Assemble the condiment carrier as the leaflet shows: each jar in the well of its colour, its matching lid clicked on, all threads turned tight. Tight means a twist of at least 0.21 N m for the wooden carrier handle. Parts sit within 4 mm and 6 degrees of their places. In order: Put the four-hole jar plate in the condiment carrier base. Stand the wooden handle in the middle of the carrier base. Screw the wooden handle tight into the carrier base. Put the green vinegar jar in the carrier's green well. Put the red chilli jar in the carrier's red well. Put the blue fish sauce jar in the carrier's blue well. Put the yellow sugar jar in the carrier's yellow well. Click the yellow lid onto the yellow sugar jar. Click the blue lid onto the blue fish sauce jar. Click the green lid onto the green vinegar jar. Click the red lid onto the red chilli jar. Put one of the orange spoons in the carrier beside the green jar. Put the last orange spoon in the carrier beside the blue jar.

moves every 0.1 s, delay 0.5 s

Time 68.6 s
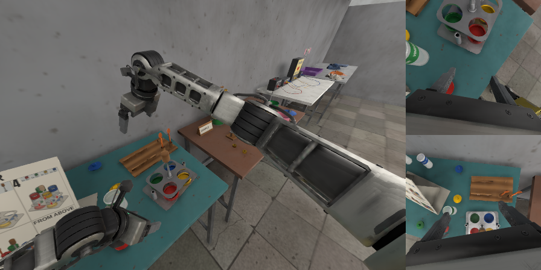C536 R443563354455587520540500592110e529539313 L456618298516589542594499467080e391583230

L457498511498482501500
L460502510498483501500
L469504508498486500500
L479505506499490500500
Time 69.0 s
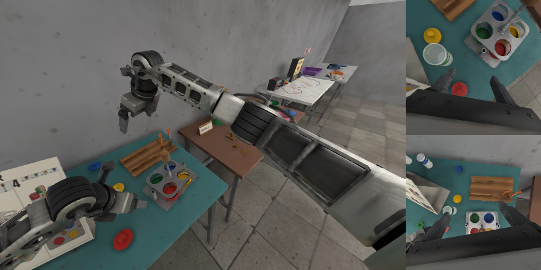C536 R443563354455587520540500592110e529539313 L440611307504592540600498493080e391581235

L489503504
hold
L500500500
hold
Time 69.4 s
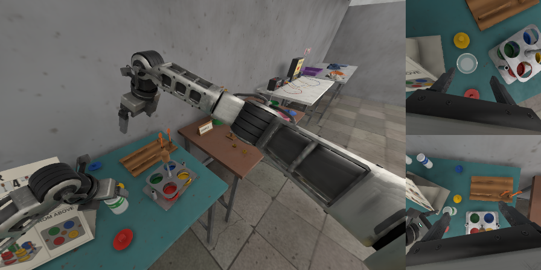C536 R443563354455587520540500592110e529539313 L423611312493593536598499519080e387577234

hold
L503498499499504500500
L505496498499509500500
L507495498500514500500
